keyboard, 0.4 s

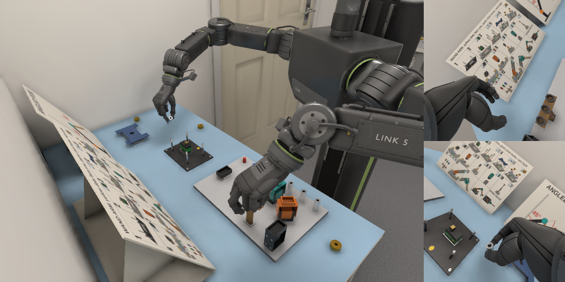R -170 457 803, 10 99 -6, -67 3 -74, 3, tips 13 28 105, 13 49 106, 5 37 57, -9 34 51, -18 34 46. L 62 404 351, 0 100 0, 96 0 28, 33, tips 13 -16 104, 20 -62 105, 6 -62 106, -8 -34 55, -18 -33 50. Base. Camera 557, -2 57 82, 100 4 0

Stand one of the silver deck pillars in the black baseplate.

R> d1 r6 s23 k10 e7 l10 x2
